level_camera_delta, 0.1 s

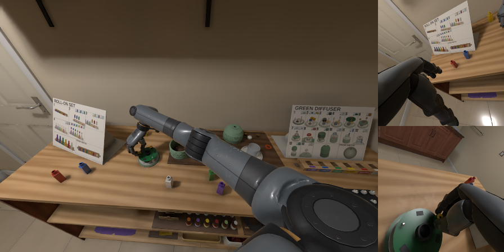R -268 541 461, 0 100 0, -78 0 -62, 9, tips 16 33 123, 25 59 124, 6 58 125, -14 43 56. L -548 320 72, -1 100 -1, 43 -1 -90, 96, tips 17 13 122, 29 -106 123, 6 -107 125, -18 -107 121. Base. Head -25 38. Camera 611, 0 62 79, 100 0 0

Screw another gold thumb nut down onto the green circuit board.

R500503500500500500491t502513496i499493498m500494497r500500500 L500500500 B500500500 E501500
